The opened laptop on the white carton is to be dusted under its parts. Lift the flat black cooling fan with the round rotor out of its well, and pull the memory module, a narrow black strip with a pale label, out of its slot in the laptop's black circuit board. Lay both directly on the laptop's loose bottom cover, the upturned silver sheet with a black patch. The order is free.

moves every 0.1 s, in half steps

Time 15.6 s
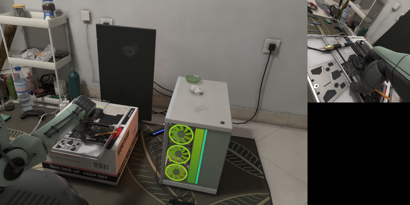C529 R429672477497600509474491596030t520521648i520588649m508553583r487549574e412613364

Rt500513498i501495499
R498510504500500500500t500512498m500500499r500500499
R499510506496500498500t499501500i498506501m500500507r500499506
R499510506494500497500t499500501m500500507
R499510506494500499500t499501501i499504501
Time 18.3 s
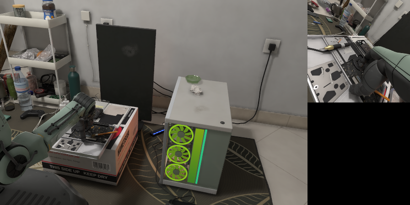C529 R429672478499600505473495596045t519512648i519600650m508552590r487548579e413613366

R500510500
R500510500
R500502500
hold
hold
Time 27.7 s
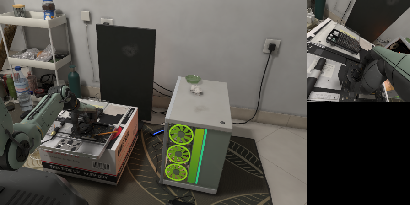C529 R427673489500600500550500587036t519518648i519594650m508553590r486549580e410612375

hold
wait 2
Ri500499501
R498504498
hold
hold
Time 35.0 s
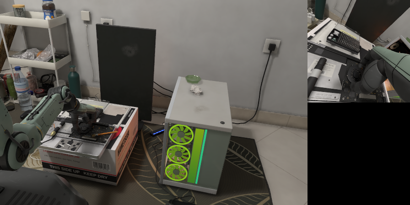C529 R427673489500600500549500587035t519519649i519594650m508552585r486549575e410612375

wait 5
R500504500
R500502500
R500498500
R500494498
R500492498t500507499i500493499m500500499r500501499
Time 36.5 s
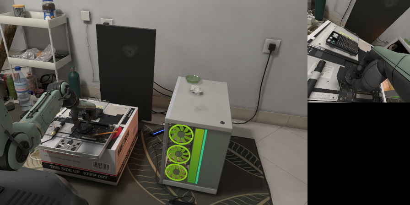C529 R427669489500600500550500587022t520528648i520585650m508552585r486549577e410612375

hold
Rt500497500m500500503
R498504500i500502500
R496508500t500498500m500500503
R496510500
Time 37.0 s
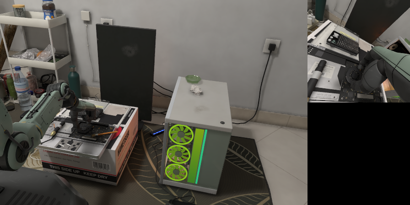C529 R426670489500600500549500587028t519523648i520589650m508552589r486549579e410612375

R500510500
R500510500
R500510500
R500510500
R500508500
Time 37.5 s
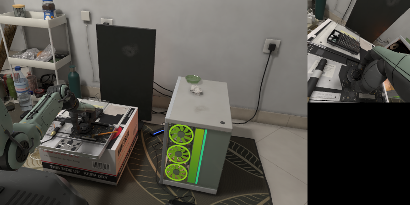C529 R426672489500600500549500587029t519523648i520590650m508552590r486549579e410612375

R500506500
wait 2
Rt500503500i500498500
R500506500t500506500i500495500
Rt500509500i500491500
Rt500504500i501490500
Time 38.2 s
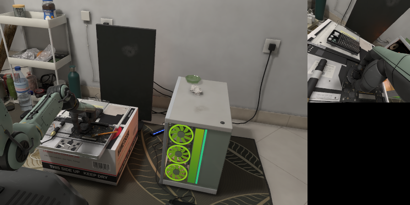C529 R426672489500600500549500587023t519528649i519586650m508552590r486549579e410612375

Rt500504500i500499500
Rt501504499i501494499m500501499
Rt501511498i502488497m500500497r500500497
Rt502517496i503481496m500499496
Rt502518496m500500496r500500496
Rm500500496r500500497
Rt501518496i502481495m500500496r500500497
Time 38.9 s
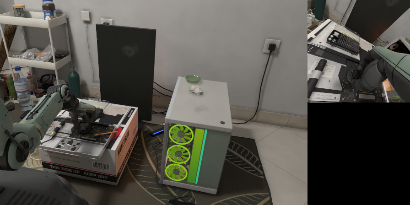C529 R427672489500600500550499587022t520528649i520586650m508552583r486549574e410612375

Rm500500496r500501497
hold
Rm500500496r500501497
hold
Rm500501497r500501497
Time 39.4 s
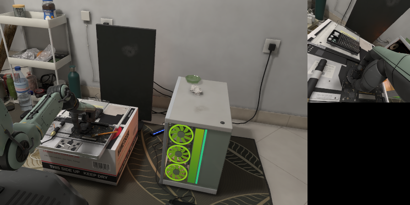C529 R427672489500600500549500587022t519528649i519586650m508552578r486550570e410612375

hold
hold
R500500496m500501499r500501499
R500492498
R500476502
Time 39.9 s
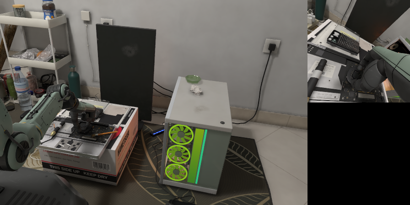C529 R426670489500600500550500587023t519527649i519585650m508554576r486552568e410612375

R505462507
R521458528500498500500
R538464552500496500500
R549478573500494500500
R555494580500492500500
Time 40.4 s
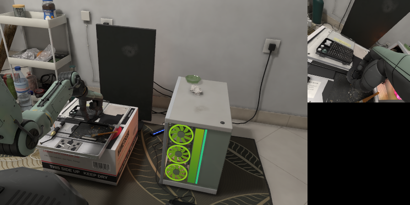C529 R435662502500600500546500589024t519527649i519585650m508554576r486552568e413609385

R558500584500490500500
R558502584500490500500
R556502582502490500500
R553504576502490500500
R543520561
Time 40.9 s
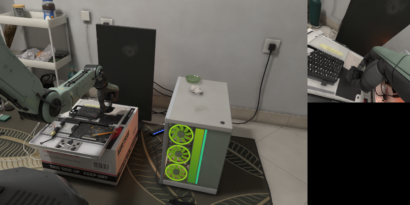C529 R450662524499600499538501593024t519527649i519585650m508554576r486552568e422598409

R531540545502496498500
R519550528
R510548515
R502542504
R500530500502500500500
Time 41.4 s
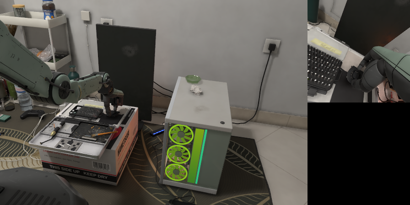C529 R454673529500600499537501593024t519527649i519585650m508554576r486552568e426588421

R500518500
R498512500
R498508500
hold
R500506500
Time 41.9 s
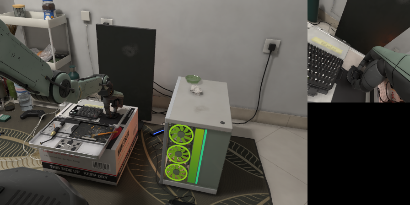C529 R454675529500600500537500593024t519527649i520585650m508554576r486552568e426588422

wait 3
Rt501515497i502485497m500500502r500499501
Rt501507499i501493499m500499506r500498505
Rt500498500i500501500m500498510r500498509
Rt500496500i500503500m499500507r500500508
Ri500504500m500500504r500499506
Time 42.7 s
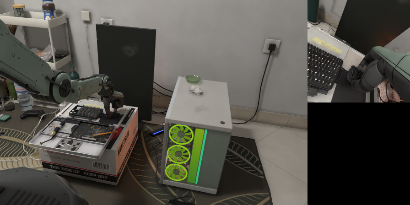C529 R454675529500600500537500593024t519526649i520586650m508552585r486549576e427587422

Rt500496500i500504500m500500503r500499504
Rt500496500m500500503
Rm500500503
R500502500i500499500
R500500500
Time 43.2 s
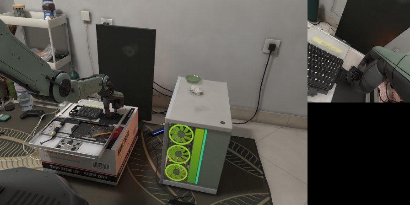C529 R454675529500600500537500593029t519523649i520590650m508552589r486548580e427587422

R500492500
R500480500
R500482500t500501500
hold
hold
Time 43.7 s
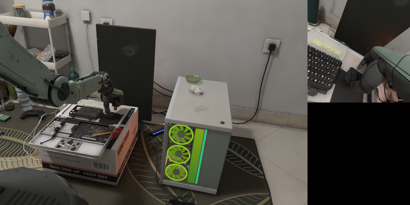C529 R454672529500600500537500593029t519523649i520589650m508552589r486548580e426589420

Rt500501500
hold
hold
R500500502
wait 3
R500476496t500503500i500498500
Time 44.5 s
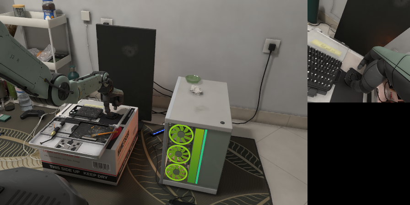C529 R454672529500600500537500593028t519523649i520589650m508552589r486548580e426589420

R496452486t500506500i500494500
R490458463t500509500i500491500
R483480442t500510500i501490500
R478492428498498502500t500511500i501489500
R474498416496498502500t500503499i500496499
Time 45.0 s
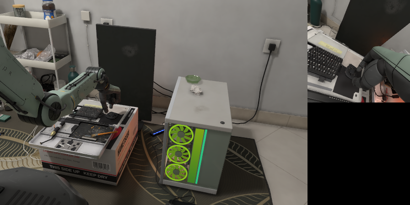C529 R451663518500600500536500593010t520536649i521577650m508552589r486548580e422600405

R473504406494496501500t502516495i503483495m500500498r500500498
R471506403494496503500t500501500i500498500m499500500r501500500
R471504403494496503500t499499502
R470504401492496503500t499497502i499504502m500500501r500500501
R473506402t501512496i502488496m500500499r499500499
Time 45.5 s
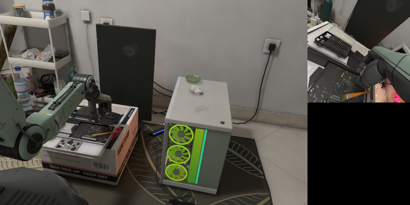C529 R443662491499600496533504594003t520540649i521571650m508553589r487548580e416610381

R473508408494498503500t500501500i500501501m500500501r499500500
R477514422t500503499i500499500m500500501
R484526449t501513496i502489496m500500497r500500497
R491532475t500497501i500503501m501500500r501500500
R497520490i499507502m500500501
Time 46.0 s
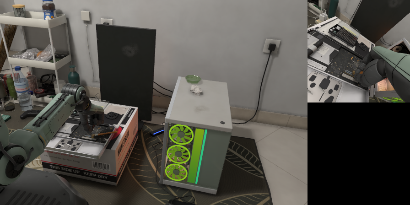C529 R438666474498600494532506594000t520548647i523565648m508552588r486548578e411613365

Rr500500502
hold
hold
R498504500t500501500
R496506500t500505499i500495499m500500499r500500499
R494508501t500501500i499500500m500499500r501500500
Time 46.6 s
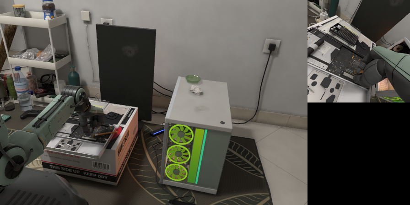C529 R438667474498600494532507594000t520544648i522570650m508553590r486548580e411613365

R494508501t500502500i500498500m500499500r501500500
R492508501t500509497i501492497m500500498r500500498
R492508501t500499500i500500501m500501500r499500500
R494510501
R494510501m500500501
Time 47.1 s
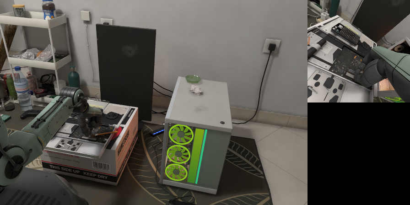C529 R436669474498600494532507594000t520545648i522568651m508553589r486548579e411613364

R494510501500498500500i500501500
R494510501
R496510500
R498510500
R500510500
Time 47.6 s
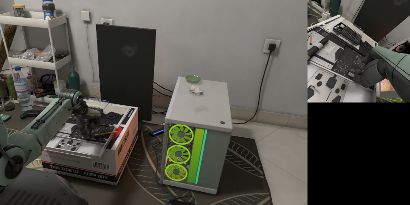C529 R434672474498600494531507595000t520544648i522569651m508552589r486548579e411613364

R500510500
R500510500
R500510500
R500512500
R500514498
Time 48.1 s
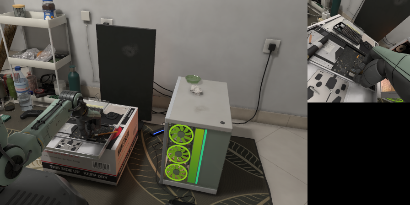C529 R435673475498600494531506595000t520544648i522567650m508552589r486548579e411613364

R500516498
R500502498i499504501
hold
Ri499504501
hold
hold
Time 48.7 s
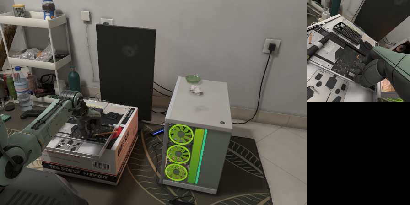C529 R435673475498600494531507595000t520544648i522568650m508552589r486548579e411613364

Ri499504500
R500504498
R500502496i499504501
R500502496
hold
R500506500
R500508500
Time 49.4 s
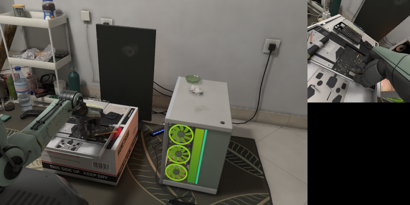C529 R434672474498600494531506595000t520544648i521571650m508552589r486548579e411614364

R500510498i500501500
R500512498
R500512498
hold
hold
R500506496t500501501i500499501
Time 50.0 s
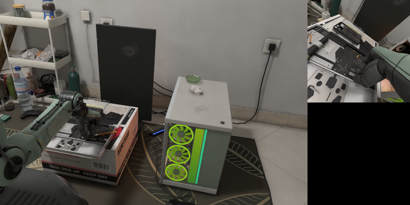C529 R435673474498600495531506595000t520543648i522570650m508552589r486548579e411614364

R500502496t501507498i501493498m500500499r500500499
R500500498500500500500t502519493i503481492m500500496r500500497
R500500498502500498500t499499500i500498499m500500501r500500501
Rt499495502i499503502m500500502
R498500500502500500500r500500502
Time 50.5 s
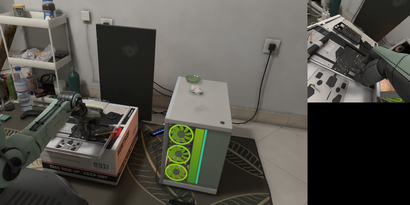C529 R435672474499600495531505595000t519546648i522567650m508552589r486548580e410614363

hold
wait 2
R500504502
R502506502
R500508500
R500510500i500501500
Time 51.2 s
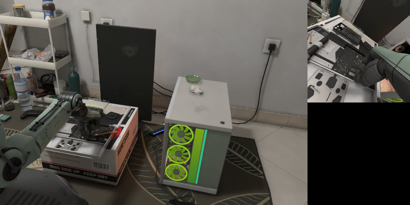C529 R434672474499600496531504595000t519545649i522567650m508552590r486548580e410614363

R500510498
R500512498i500502500
Ri500503500
hold
R498512496
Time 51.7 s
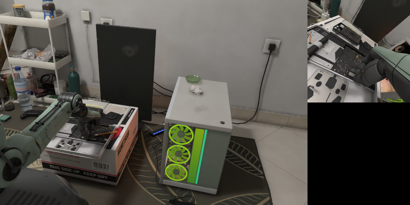C529 R435673475499600497531504595000t519545649i522566649m508552590r486548580e410614363

Ri499503501
Ri499504502
hold
Rt500502500i499503501
R500512496t500505500i500499501
Rt500505500i500497501
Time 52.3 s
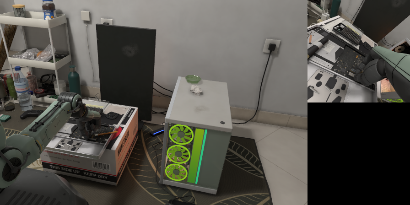C529 R435673475499600497531503595000t519547649i522565650m508552590r486548580e410614363

Rt500502500i500497500
Rt501509497i501492497m500500499r500500499
Rt502524491i504478491m500500496r500500496
Rt504535484i506468484
Ri506469484m500500496r500500496
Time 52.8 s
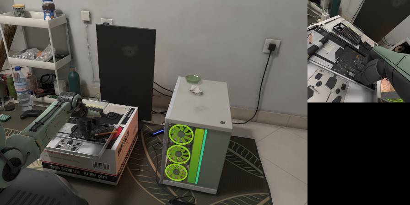C529 R435673474499600497532504595000t520549649i523562650m508553586r486548576e410614363

Rm500500496r500500497
Rm500500496r500500497
R498512496498500500500m500500496r500501497
Rm500500496r500501497
Rm500500496r500501497
